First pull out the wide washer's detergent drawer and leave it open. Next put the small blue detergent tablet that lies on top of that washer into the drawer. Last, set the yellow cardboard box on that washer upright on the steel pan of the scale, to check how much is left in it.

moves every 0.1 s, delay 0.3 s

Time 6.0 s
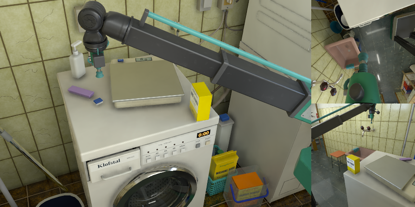C538 R457636454500600500595500531040e480597453

hold
R501503500501500500500
R501508499503500501500
R502518497507500503500
R503529496512499505500
R505538496515499505500
R505543495517499506500
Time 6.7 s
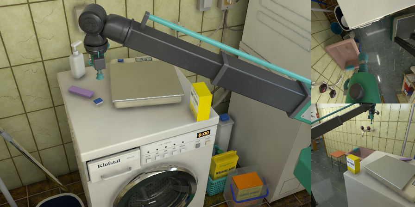C538 R457638454499600503595500531040e480599452

R505544494518499507500
R505545494518499507500
R505545494517500506500
R505546495518500506500
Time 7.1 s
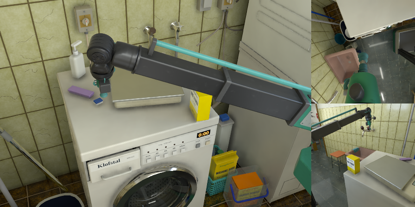C538 R459655452490596526595501532040e486614442

R505546495518499507500
R505545494518499507500
R505545494518499506500
R504545494518499506500
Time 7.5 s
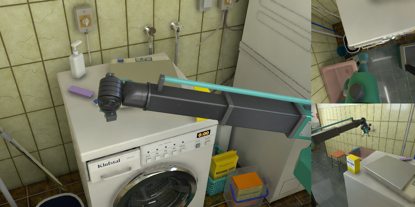C538 R461675449482585550594501533040e493636429

R504545496517499507500
R505546496517499507500
R505546496517499506500
R504546497518499506500
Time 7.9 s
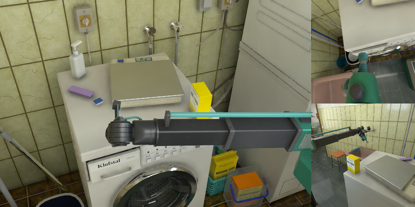C538 R463694447473566570594501535040e499661418

R503546498518499507500
R503545499518500507500
R502545500517500506500
R502546502517499506500
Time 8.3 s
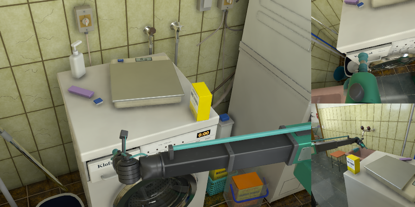C538 R464714445467543584593501537040e505689411

R500545506517499506500
R498542511516499506500
R495532517512499504500
R492519523507500503500
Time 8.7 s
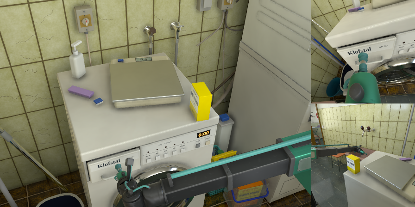C538 R465734446463516591593500538040e507717407

R491507524
R492503520
R495500514
R496499511500500500460
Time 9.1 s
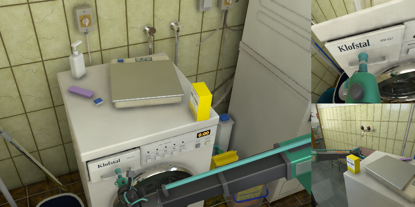C538 R462746454462500592592500538040e505738412

R497500508
R497500507
R498500505
hold
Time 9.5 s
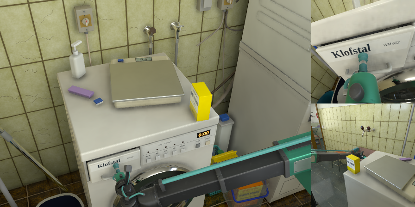C538 R460746460462500592592500538040e502739418

hold
hold
hold
R500500500
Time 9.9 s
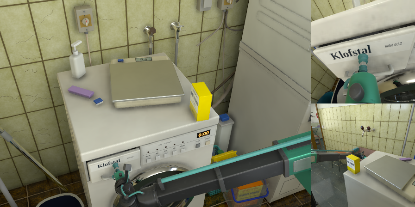C538 R460746461462500592592500538000e502739420

R501500498
R503500494
R506500486
R510499477
R514499468
R515499463
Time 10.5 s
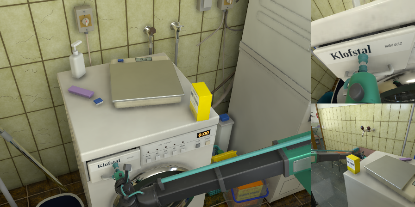C538 R460746461462500592592500538000e502739420

R513499467
R512499470
R511499471
R511499472
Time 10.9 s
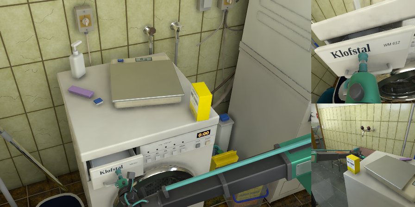C538 R464746450462500592592500538000e506739410

R510499476
R508499481
R505499487
R504499491500500500530
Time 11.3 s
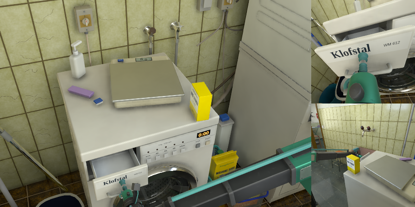C538 R469746438462500592592500538000e511739400

hold
R501499499
R500500501
hold
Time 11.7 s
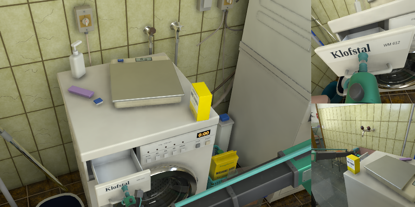C538 R472746432462500592592500538000e513739395

hold
hold
hold
R502497495499500499500
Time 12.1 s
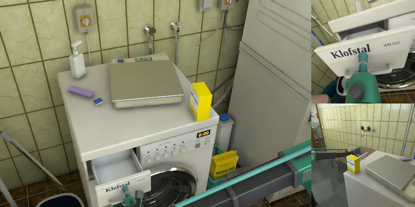C538 R472746432462500592592500538040e513739394

R505493489499499499500
R506481488497498497500
R504469491494497494500
R501457497491495491500
R498451505489493488500
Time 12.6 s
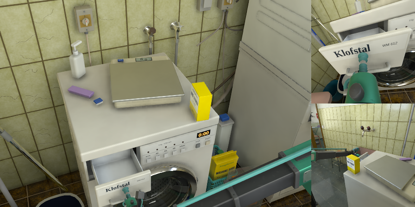C538 R473744429461502592592500539040e514737393

R496453512488493487500
R494458517487493487500
R492464521487493488500
R490468525488493488500
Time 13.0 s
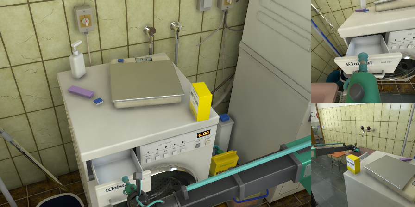C538 R473728429456517588589493545040e518715394

R489472530488494488500
R488477533488494488500
R486481537487493487500
R485485540487493487500
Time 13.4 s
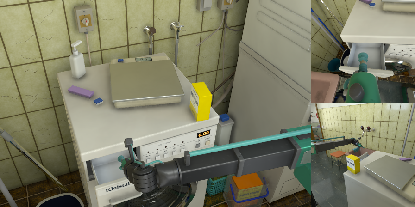C538 R469710439453545576581486557040e517690406

R484489543488493488500
R483493546488493488500
R481496550487493487500
R480498552487493487500
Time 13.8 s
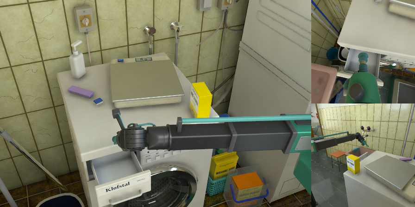C538 R464703453457564563573484567040e510674426

R480501552488493488500
R481503552488494488500
R481504551489494489500
R481504551489494489500
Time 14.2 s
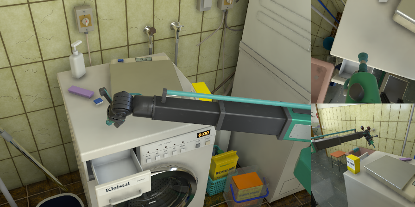C538 R455701476466584543561485578040e498664451

R481504551489494489500
R480503553488494488500
R481504552489494488500
R481503551489494489500
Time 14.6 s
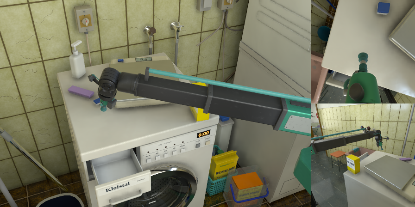C538 R446703498478594525551489585040e484661478

R484503544490495491500
R486503537492495492500
R491502525495497494500
R495501515497498496500
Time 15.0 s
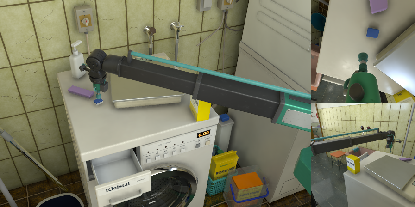C538 R438705520493599508542496591040e467659506

R498500506
R499500501499500500500
R500500499
R501500500500500500500
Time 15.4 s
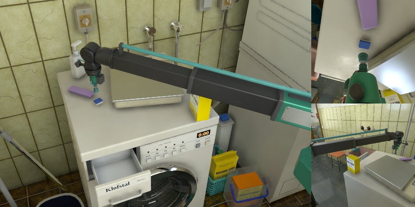C538 R434705530500600500538500593040e458659522

hold
hold
hold
R500503500
R500507501
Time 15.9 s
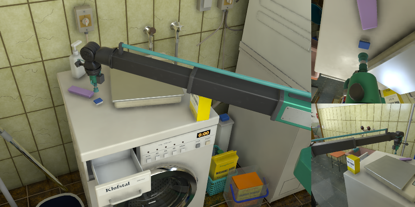C538 R434705530500600500538500593040e458659522

R501515501
R501520502
R501522502
R501520501
R501517500
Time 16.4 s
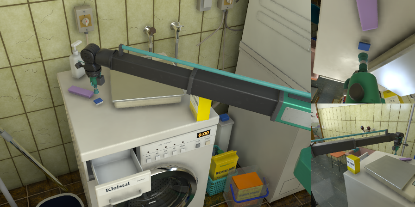C538 R435709530500600500538500593040e458662523

R500513500500500500460
R500508501
R500505500
R500503500
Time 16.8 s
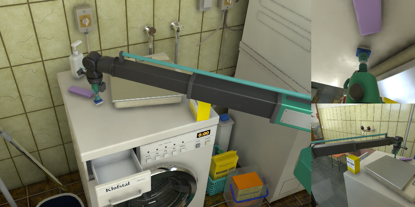C538 R435717531500600500538500593040e458670523

hold
hold
hold
hold
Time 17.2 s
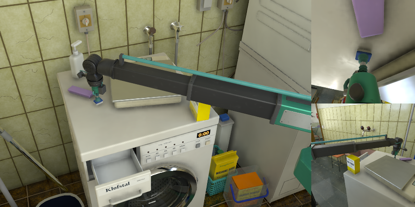C538 R435720531500600500538500593000e458673523

R500494500
R500486500500499500500
R502475496500496500500
R504469490500494500500
R508474477500492500500
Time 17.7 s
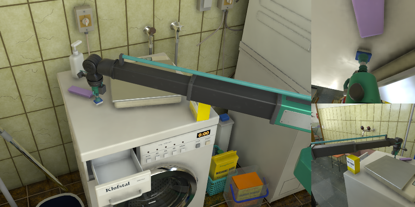C538 R435719531500600500538500593000e458672523

R513483464500491500500
R517493454500491500500
R518498450500491500500
R519501447500490500500
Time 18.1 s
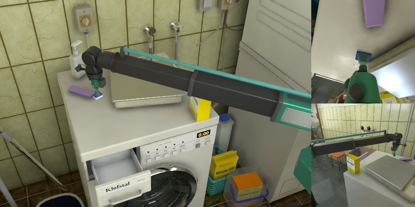C538 R437708526500600500530500595000e460662518

R519501446500490500500
R520500446500491500500
R520500446500491500500
R519500446500490500500
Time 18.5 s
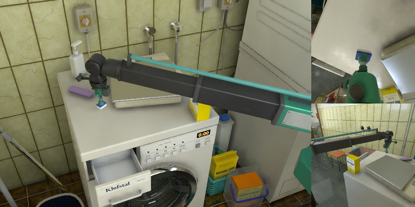C538 R444706505500600500516500599000e468661499

R519500446500490500500
R519503447499490500500
R519507448499490500500
R517518451500488500500
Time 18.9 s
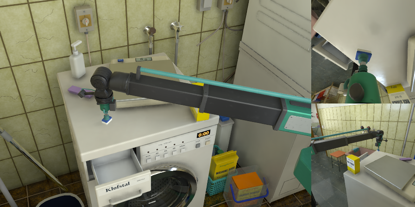C538 R452707485500600501504499600000e477661478

R515529457500487500500
R511541468500487500500
R508549479500488500500
R504554490500489500500
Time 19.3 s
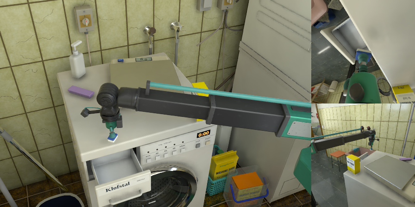C538 R461710460500600500486500599000e486664458

R501556496500491500500
R500552499499494500500
R500546500500496500500
R500536501500498500500
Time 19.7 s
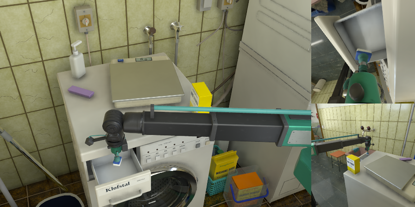C538 R464731450500600501468499595000e489682449

R500525500
R500515500
R500510500
hold
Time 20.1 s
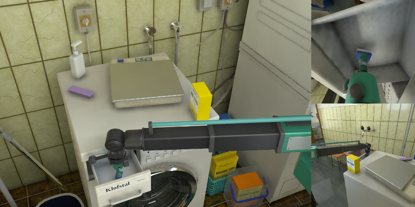C538 R464751449500600500462500593000e489700449

hold
R500504500500500500530
hold
hold
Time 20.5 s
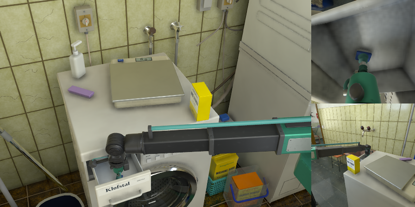C538 R464754449500600500462500593000e489704449

hold
hold
hold
R500498500
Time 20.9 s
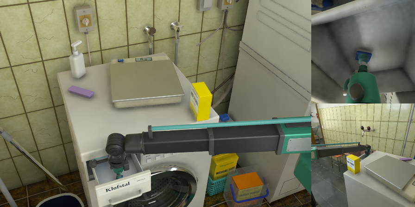C538 R464755449500600500462500593040e489704449

R500492500
R500481500
R500467500
R501456500
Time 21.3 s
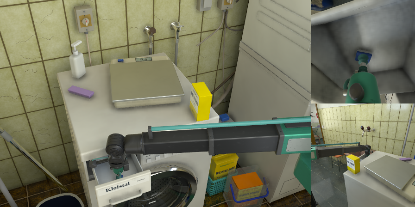C538 R464755449500600500462500593040e489704449

R501450500
R501447501
R502447502
R505447504
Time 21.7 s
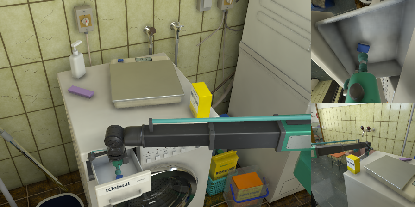C538 R464745449500600500462500593040e489693449

R508447506
R511448509
R515450512
R520454516
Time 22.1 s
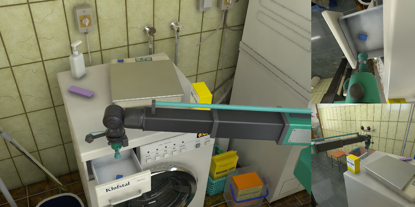C538 R465720450500600500462500593040e490673450

R526457520
R530463523
R534469526
R537475529
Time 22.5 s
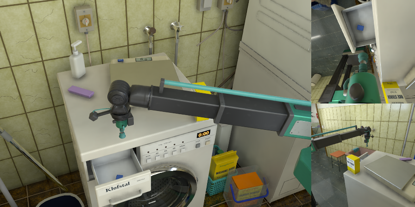C538 R472698455500600500462500593040e497653454

R539480530
R540486532
R541491533
R542496533
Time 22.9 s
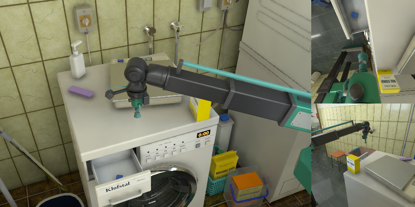C538 R484685464499600500462500593040e510641464

R542499533
R543501533
R543501533
R542501533
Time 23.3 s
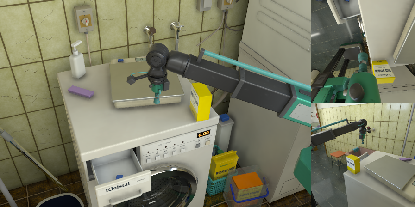C538 R503680480499600500462500593040e527638476

R541501532
R542502533
R542502533
R538501530
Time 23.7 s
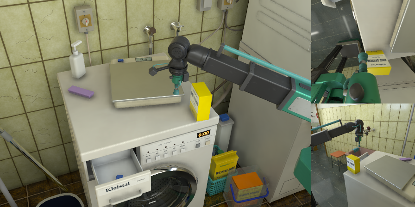C538 R521680494499600500462500593040e545639488

R532501525
R525501519
R516501512
R508500507
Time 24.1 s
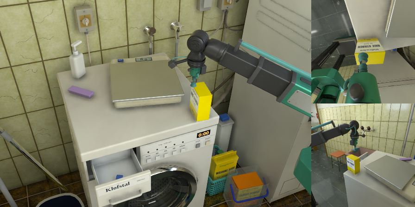C538 R539681508499600500462500593040e561640499

hold
hold
hold
hold
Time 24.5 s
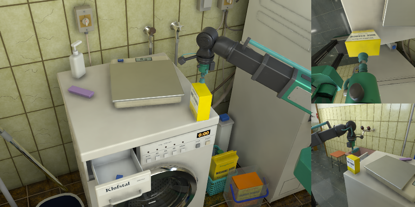C538 R546681514500600500462500593040e568640504

hold
R501504500
R501509500
R501515500
R501519500500500499500
R501518500
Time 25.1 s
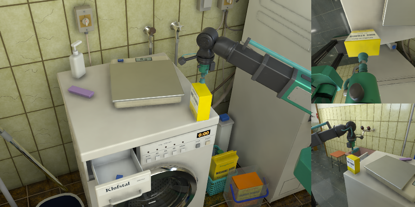C538 R547682514500600500462500593040e568641504

R500514500500500500460
R500509500
R500506500
hold
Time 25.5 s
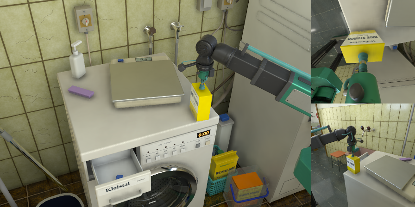C538 R547690514501600500462500593040e568647504

R500502500
hold
hold
hold
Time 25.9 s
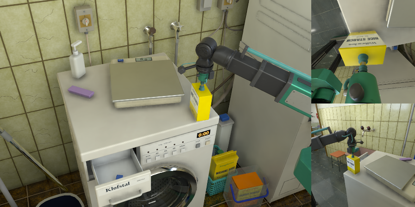C538 R547692514500600500462500593000e569649504

hold
R500496500
R500491500
R500480500
R500470500
R500462500
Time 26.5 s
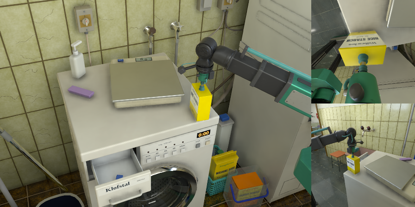C538 R547691514500600500462500593000e569649504

R498461501
R493468505
R487476511
R478487518
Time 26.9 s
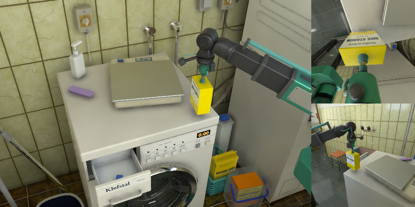C538 R547680514500600500462500593000e568640504

R470494523
R462498529
R459499532
R457500534
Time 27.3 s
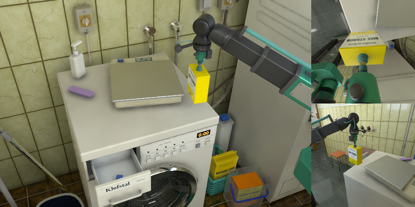C538 R541670518500600500462500593000e562630508

R456499533
R456499533
R457499533
R457499534
